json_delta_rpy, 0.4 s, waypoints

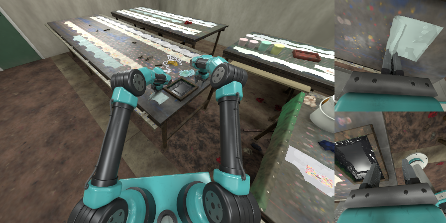R 799 -338 908, 0 0 -100, -77 -64 0, 55. L 790 32 849, 14 15 -98, -74 -64 -20, 2. Camera 45 -6 1495, 62 -5 -78, -8 -100 0

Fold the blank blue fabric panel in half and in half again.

{"right": {"position": {"x": 0.0, "y": 0.0, "z": 0.1}, "rotation": {"roll": 0.1, "pitch": -0.1, "yaw": 0.0}}, "left": {"position": {"x": -35.3, "y": -30.5, "z": -6.1}, "rotation": {"roll": 10.9, "pitch": -13.0, "yaw": -1.8}, "grip": 0.04}}
